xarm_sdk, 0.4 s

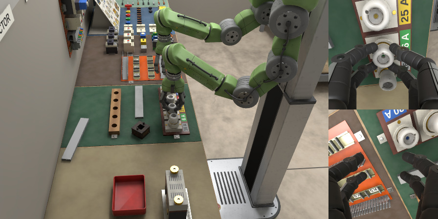R 430 -198 113, 0 0 -100, 39 92 0, 60, tips 19 -38 147, 18 38 147, -18 38 147, -18 -38 147. L 413 53 78, 0 0 -100, -98 18 0, 17, tips 18 17 148, 18 -17 147, -18 -17 148, -18 16 147. Base. Camera 549 1083 927, -8 -76 -64, -100 8 2
right.set_servo_cartesian([430.3, -198.4, 113.4, -179.8, -0.1, 156.9])
right.set_gripper_position(404)
right.move_thumb(18.6, -37.9, 146.6)
right.move_index(18.4, 38.1, 146.7)
right.move_middle(-18.4, 37.8, 146.7)
right.move_ring(-18.4, -37.9, 147.1)
left.set_servo_cartesian([412.6, 53.3, 77.6, 180.0, 0.2, -100.2])
left.set_gripper_position(116)
left.move_thumb(18.1, 16.7, 147.7)
left.move_index(18.4, -16.6, 147.5)
left.move_middle(-18.4, -17.4, 147.6)
left.move_ring(-18.4, 16.3, 147.4)
base.move(0.0, 0.0, 0.0)

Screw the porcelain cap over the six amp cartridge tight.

right.set_servo_cartesian([430.4, -197.8, 112.6, -179.7, -0.1, 156.9])
right.set_gripper_position(408)
right.move_thumb(18.5, -38.2, 146.6)
right.move_index(18.4, 38.4, 146.8)
right.move_middle(-18.4, 37.7, 146.9)
right.move_ring(-18.4, -38.3, 147.1)
left.set_servo_cartesian([413.5, 53.1, 76.1, 179.9, 0.3, -99.5])
left.set_gripper_position(3)
left.move_thumb(18.2, 6.7, 142.3)
left.move_index(18.4, -2.3, 140.5)
left.move_middle(-18.4, -4.1, 140.5)
left.move_ring(-18.4, 2.6, 140.3)
base.move(0.1, 0.1, 0.0)
